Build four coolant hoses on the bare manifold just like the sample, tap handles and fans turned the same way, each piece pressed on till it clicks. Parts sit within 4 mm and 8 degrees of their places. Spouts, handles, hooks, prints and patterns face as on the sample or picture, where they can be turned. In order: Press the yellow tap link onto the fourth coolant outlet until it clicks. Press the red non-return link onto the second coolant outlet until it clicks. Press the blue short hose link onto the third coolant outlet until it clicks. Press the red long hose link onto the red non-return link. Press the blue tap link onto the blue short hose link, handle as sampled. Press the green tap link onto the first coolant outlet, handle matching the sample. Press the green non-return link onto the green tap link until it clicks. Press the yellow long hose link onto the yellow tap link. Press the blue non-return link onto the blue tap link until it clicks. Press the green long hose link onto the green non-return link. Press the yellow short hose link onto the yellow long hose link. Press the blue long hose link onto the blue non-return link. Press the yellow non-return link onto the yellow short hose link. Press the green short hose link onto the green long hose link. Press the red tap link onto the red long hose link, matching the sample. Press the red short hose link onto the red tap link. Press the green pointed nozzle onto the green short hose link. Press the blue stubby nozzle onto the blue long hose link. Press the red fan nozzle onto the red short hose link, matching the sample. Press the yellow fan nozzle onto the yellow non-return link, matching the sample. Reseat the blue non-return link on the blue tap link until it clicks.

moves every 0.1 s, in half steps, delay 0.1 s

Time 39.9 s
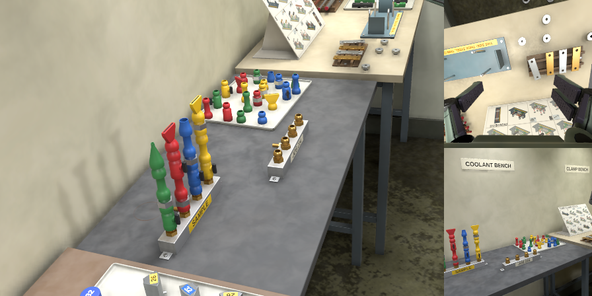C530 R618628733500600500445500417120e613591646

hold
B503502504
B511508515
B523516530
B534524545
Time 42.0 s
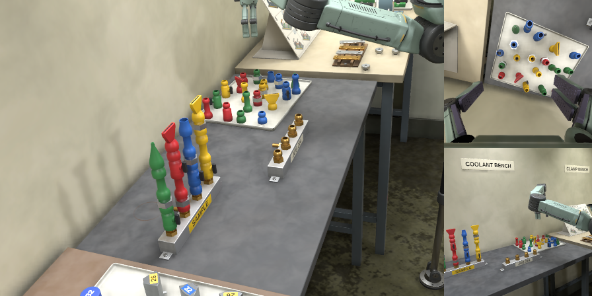C530 R509628654500600500486500401120e542591574

hold
R496496499500500500460
R489492497500498500460
R471496494500498500460
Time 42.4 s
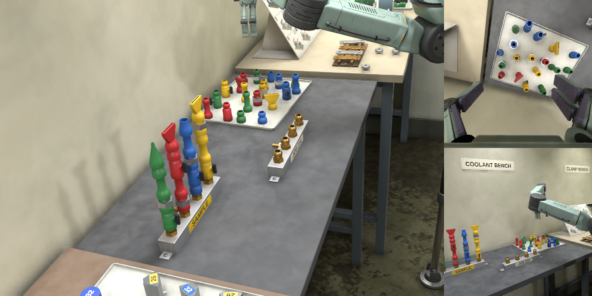C530 R508627654500600500486500401116e542591574

R452508491500496500460
R434530487500494500460
R425548486500492500460
R425562484500492500460
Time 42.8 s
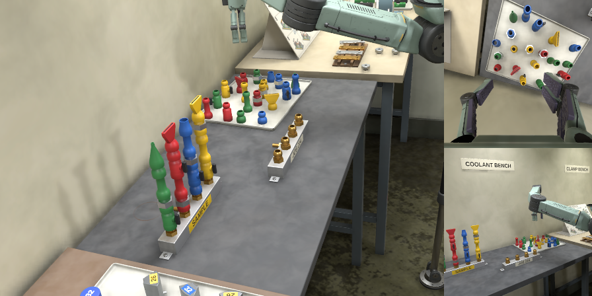C530 R496632652501600500490500400083e540594577

R432570486501494502460
R445572489501496502460
R459570493501496502468
R474554497
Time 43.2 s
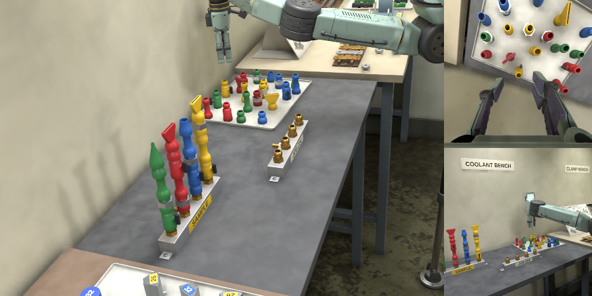C530 R484647649501600500494500400046e538602579

R487536497
R496518499
R499508498
hold
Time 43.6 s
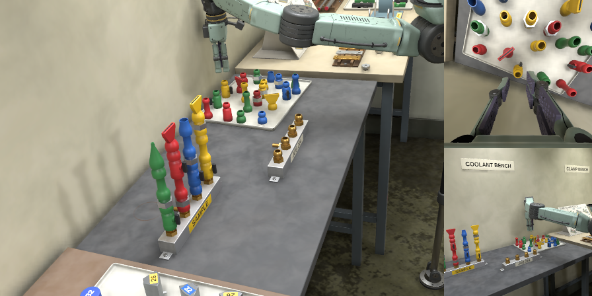C530 R482652649500600500494500400032e538605579

hold
hold
R500516500
R499536502
R499554502
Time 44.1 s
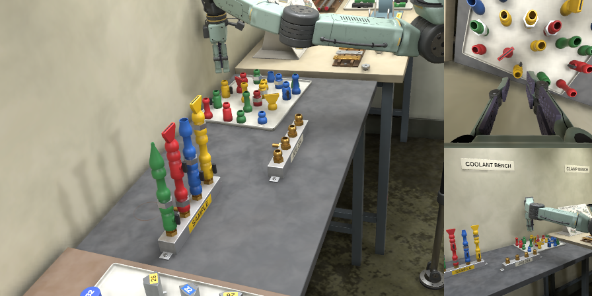C530 R482654649500600500494500400032e537606578

R501558502
R502546499
R501532498500500500468
R500516500
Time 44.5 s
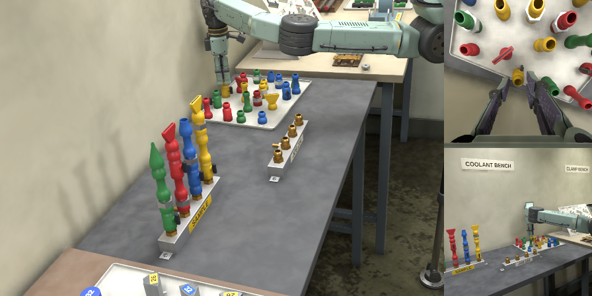C530 R482665649500600500494500400032e537611577

hold
R500502500
R500500500
hold
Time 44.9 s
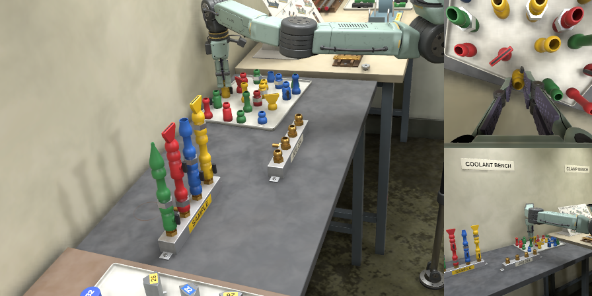C530 R482666649500600500494500400021e537611577

hold
hold
hold
R500488500
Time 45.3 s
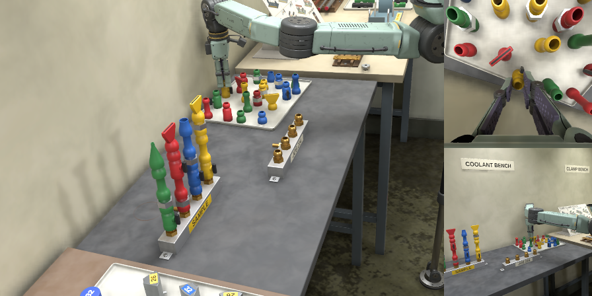C530 R482666649500600500494500400020e537611577

R503474495
R508450485
R515434471
R526426451
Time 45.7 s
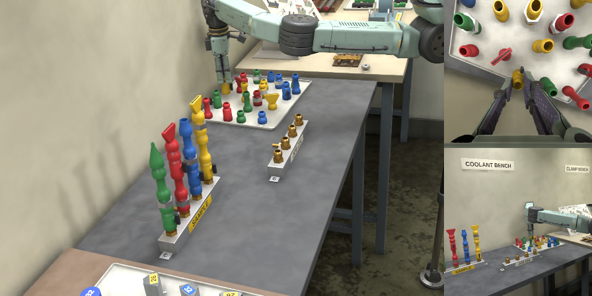C530 R483659647500600500494500400020e537607574

R535434434499498498500
R541446418
R545460410
R549472407
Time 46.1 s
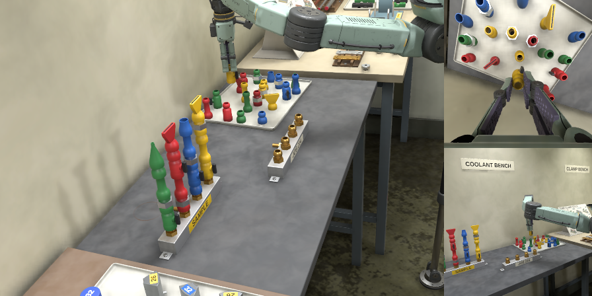C530 R491646632499600500495500400020e542600556

R550480405499498498500
R551486400
R551492402
R554498404
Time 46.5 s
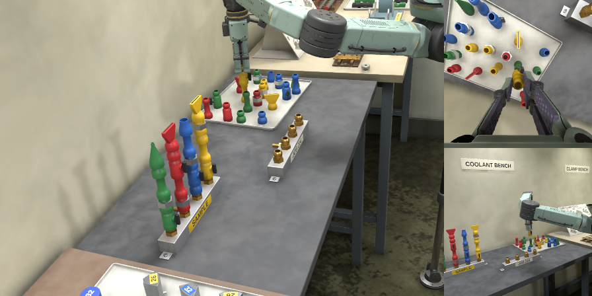C530 R501642613499600500496500400020e551599536

R557502407499498498500
R561504408
R564508411e575494421
R569512414e587478426
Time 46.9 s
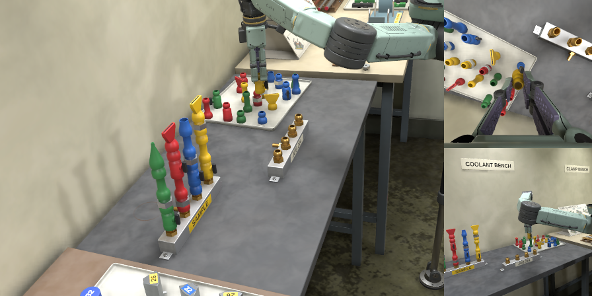C530 R513642593499600500497500400020e565599518

R573516419499498498500
R575520427
R570524439
R553522460
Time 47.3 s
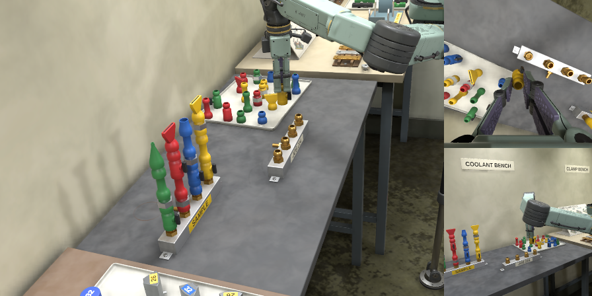C530 R528646577499600500498500400020e583600504

R537520475
R516512489
hold
hold
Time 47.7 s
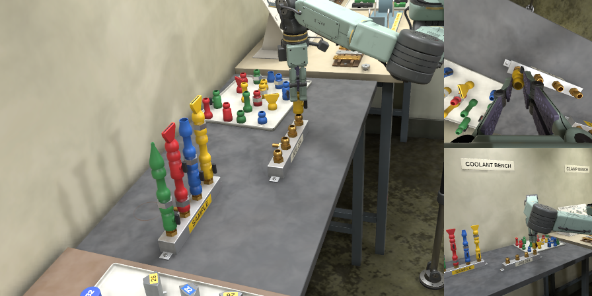C530 R534649573500600500498500400020e587602501

hold
hold
R499508502
R499514502498498501500
R499522502
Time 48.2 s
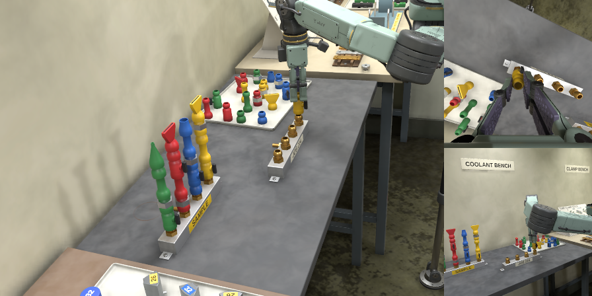C530 R534650573500600500498500400020e587603501

R499524502
R500526500
R500526500
R500524500
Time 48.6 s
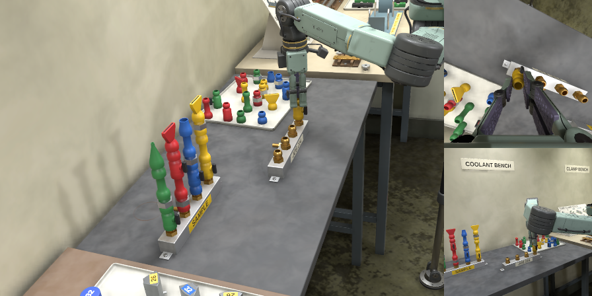C530 R534654573500600499499499400020e587605501

R498532501
R498536501
R498536501
R500532500
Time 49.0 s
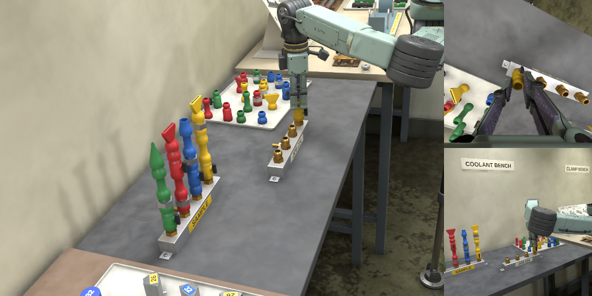C530 R534655573499600499499499400021e586605501

hold
hold
R498520501
R498508501
R500502500
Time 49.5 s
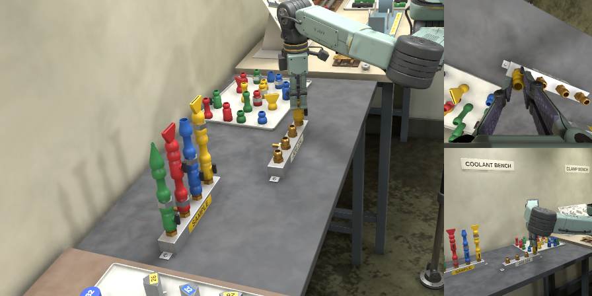C530 R534655573499600499499499400020e587605501

R500498500
R500496500
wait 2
R498496501500500500512
hold
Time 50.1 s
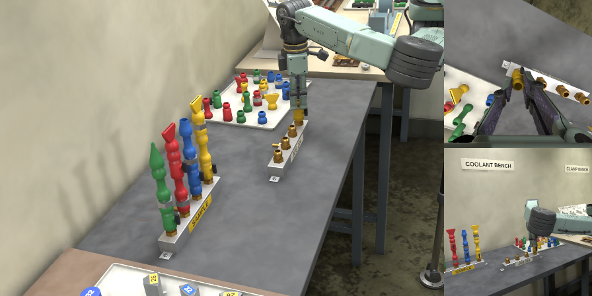C530 R534655573500600499499499400020e587605500

hold
hold
hold
hold
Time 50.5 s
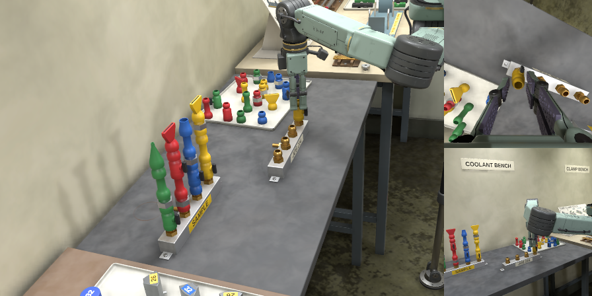C530 R534655573500600499499499400032e586605501

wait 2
R502490499
R502474499
R501454496500502500500
R501440489496506501500
R503442468489516505500
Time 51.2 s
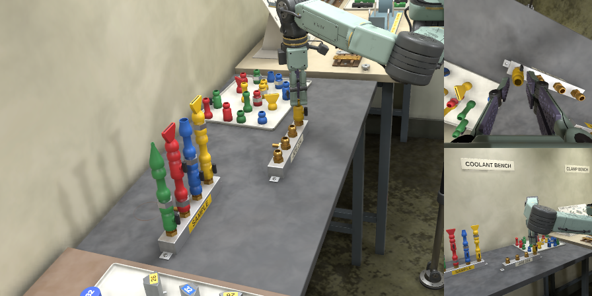C530 R534648572499600499498499400032e587601501

R507458444480526512500e543466492
R509480423476534517500e576460483
R509492414472538520500e589472477
R509500423476536517500e578498476
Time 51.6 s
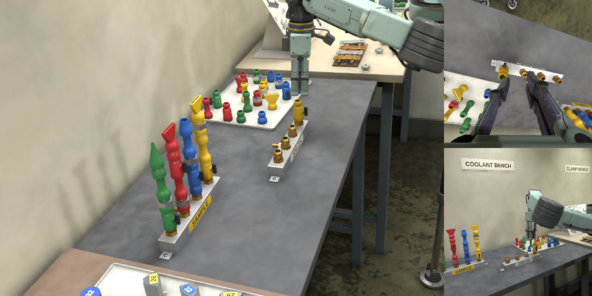C530 R535640560488598486479484403032e601594498

R506504442483528513500e559518479
R503504466490516509500e536514488
R500502485
hold
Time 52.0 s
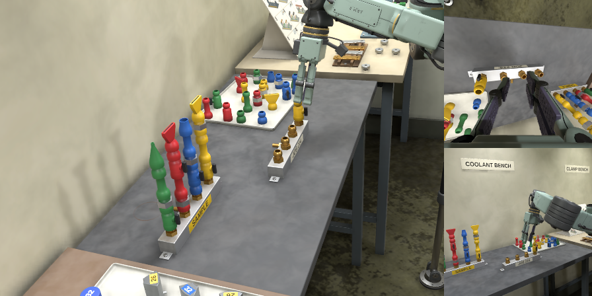C530 R537641549477595479465471411032e610597495

R500502500
hold
hold
hold
R496494509
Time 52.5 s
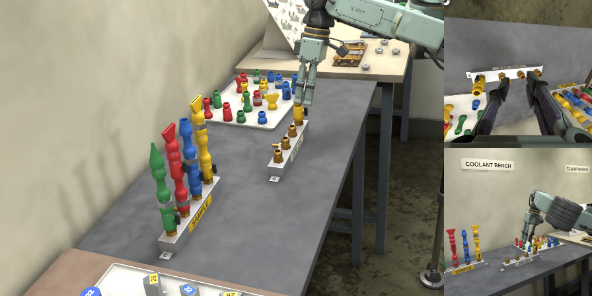C530 R537641549477595479465471411032e610597495

R493488521501496498500
R482486547503488497500
R473490572507480494500
R464498593508474492500
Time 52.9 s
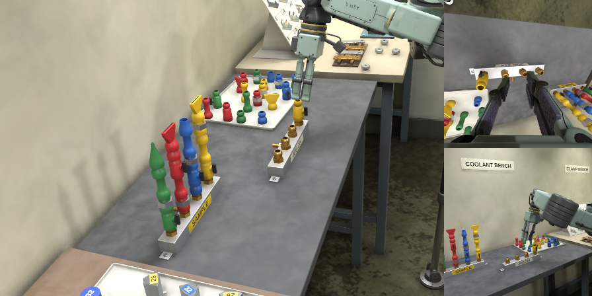C530 R534639556479596479470473408032e599591499

R462508600510472491500
R461512605510472493500
R462516606511472495500
R461518605512472497500
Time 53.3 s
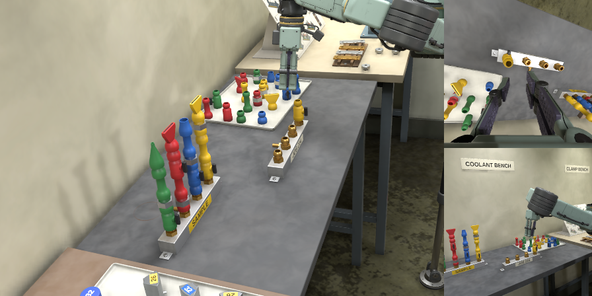C530 R526640577490598482488481403032e578586513

R460520607513472496500
R459524605513472496500e413536566
R461528605513474496500e417544567
R461532605513474496500e430534570
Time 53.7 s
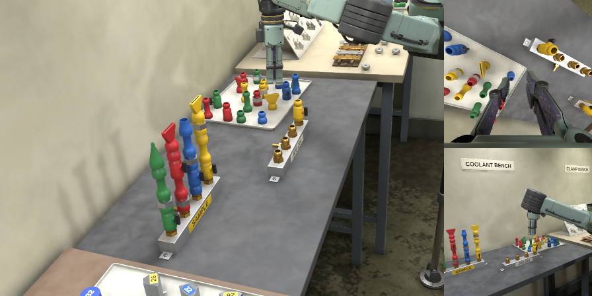C530 R518645599496599489507489401032e560591528

R460532603512474499500e441524571
R464538593512474499500e450526566
R468542584510478499500
R476542561508484500500
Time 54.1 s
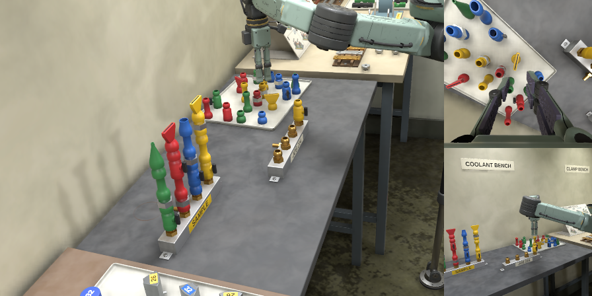C530 R510652620500600496526496403032e549596542

R486534537507490502500
R494520514
R497508503
hold
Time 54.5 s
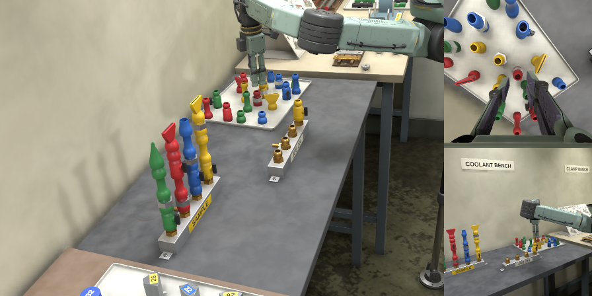C530 R508658627500600499532500405032e546598545

hold
hold
R501512498
R501526498
R499538498
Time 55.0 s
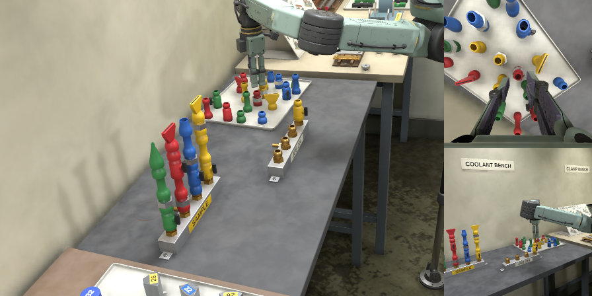C530 R508660627500600500532500405032e546600545

R499542498
R500534500
R500522500502500499468
R500512500
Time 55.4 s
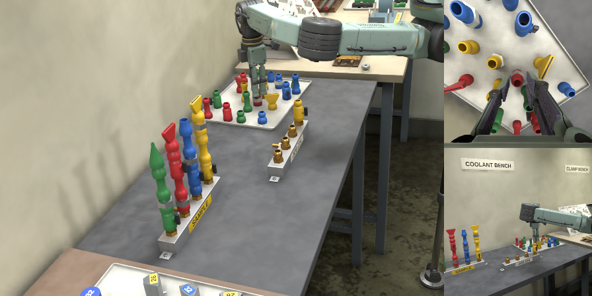C530 R508667627500600500532500405032e545603544

hold
R500502500
hold
hold
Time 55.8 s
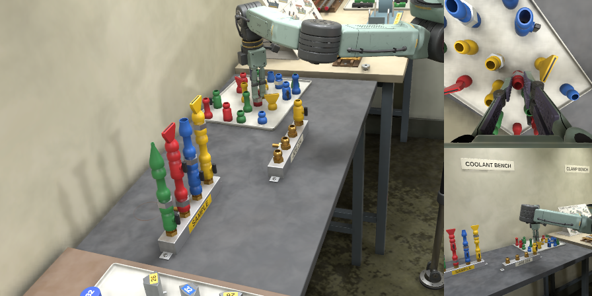C530 R508668627500600501532501405021e545604544

hold
hold
R500488500
R499470498
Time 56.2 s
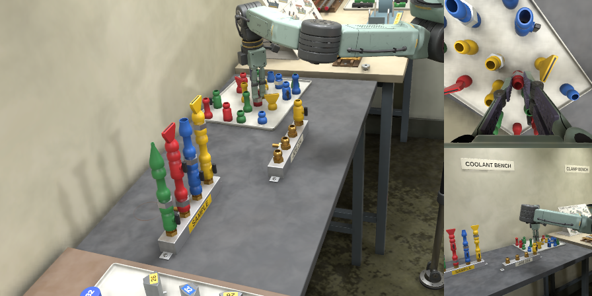C530 R508668627500600501532500405021e545603544

R500444494
R503424482
R506420457499498498500
R511432430499496498500
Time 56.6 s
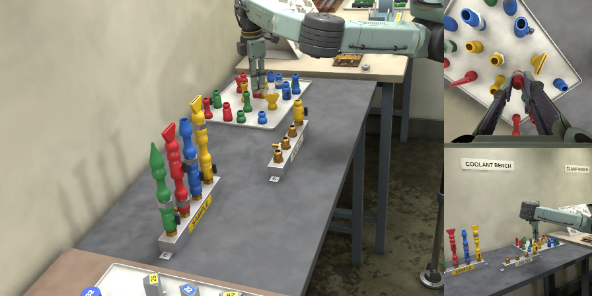C530 R508656624500600501532501405021e549597541

R515452406499494498500
R520468395498494501500
R520482388
R518490387498496499500
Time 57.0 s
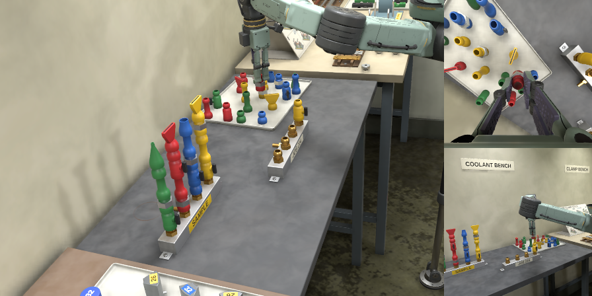C530 R512646604499600500536501407021e560594525

R518494387499494498500
R520498386499494498500
R520500388499494498500
R518504387498494499500
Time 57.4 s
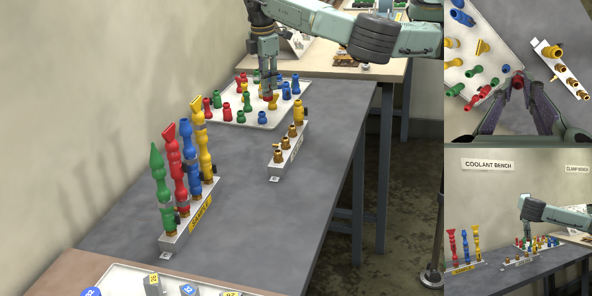C530 R516645577500600500539500408021e575596510

R518508389498494501500
R518510387498494501500
R520514393e572512461
R516518402499496498500
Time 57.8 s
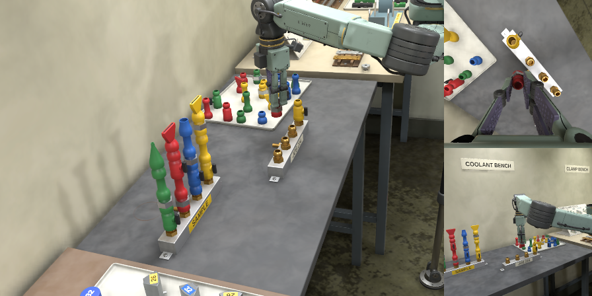C530 R519647557500600500543500410021e591600500

R512520424
R507518452500496500500
R505512480498498501500
R502506493
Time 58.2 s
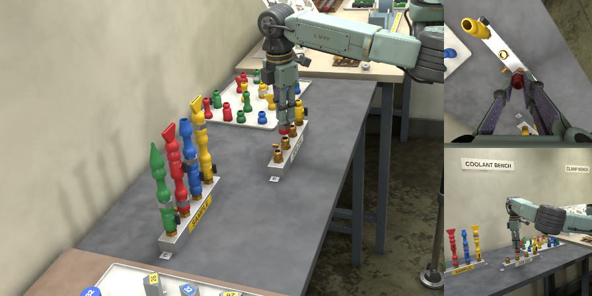C530 R522651543500600500545500411021e598603496

hold
hold
hold
R498506501
R498514501
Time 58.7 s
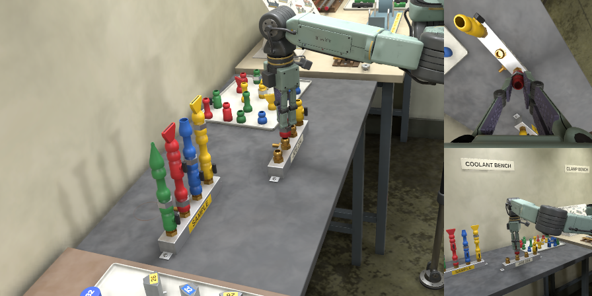C530 R522651543500600499545499411021e598603496

R498522501
R500526500
R500526500
R500526500
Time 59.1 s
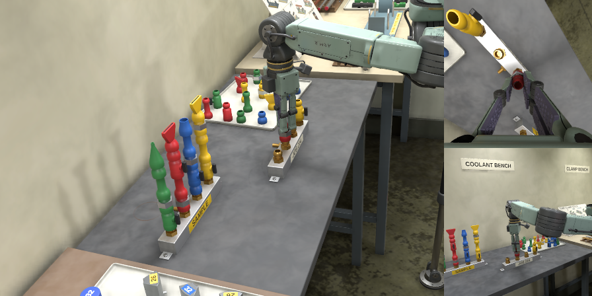C530 R522656543500600499545499411021e598605496

R500526500
R500534500502500499500
R500536500
R500538500
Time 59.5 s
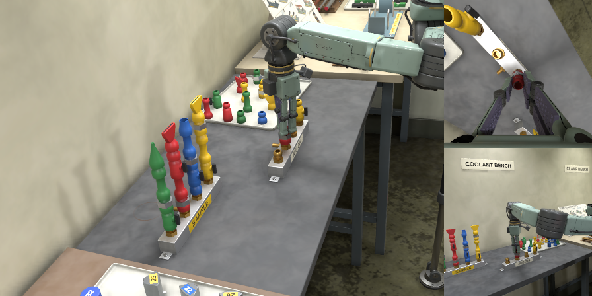C530 R522657543499600500545500411021e598606495

hold
hold
hold
R499518502
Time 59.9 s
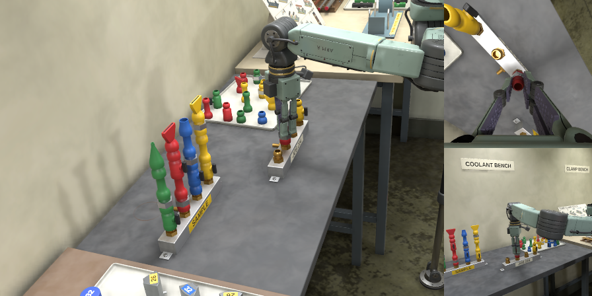C530 R522658543499600500545500411021e598606495

R499508502
R501502502
R500496500
hold
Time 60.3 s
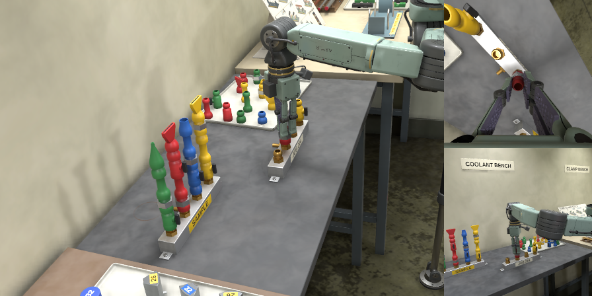C530 R522658543499600500545500411020e598606495

hold
R499496502500502500511
hold
hold
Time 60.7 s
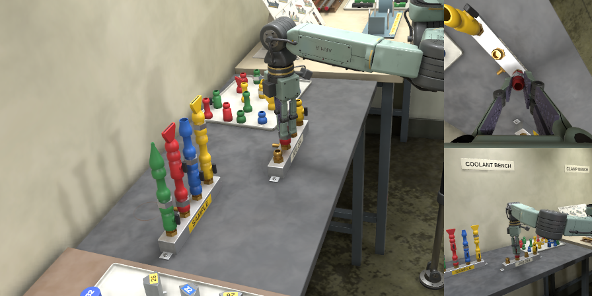C530 R521657543500600500544500410027e598606496

hold
hold
hold
R502488499
R500474500
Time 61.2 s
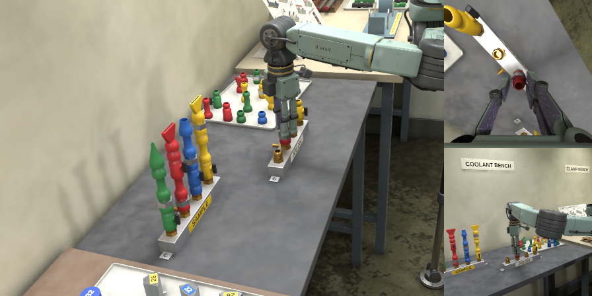C530 R521656543500600500544500410032e598605496

R499456502
R496446509
R494452531
R487468556
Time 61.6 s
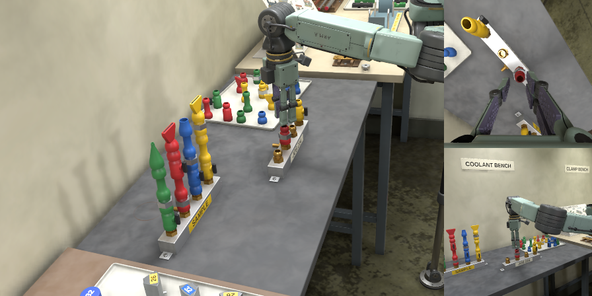C530 R521646545500600500544500410032e596600498

R480490583
R476504598
R477516604
R477520608
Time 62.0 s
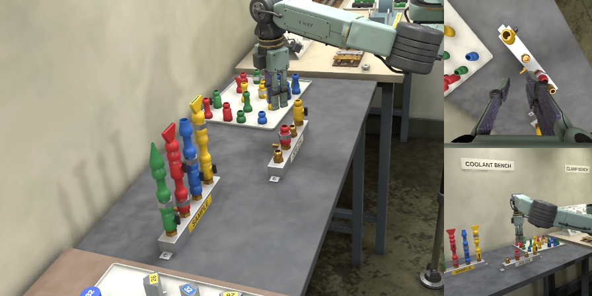C530 R516646564500600500544500410032e583598505

R476526607
R476530600
R477534596
R479536589
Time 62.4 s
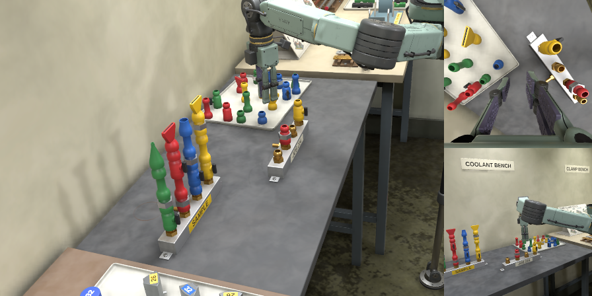C530 R512652586500600500544500410032e568598516

R486532562
R492526538502500499500
R496516514
R497506505
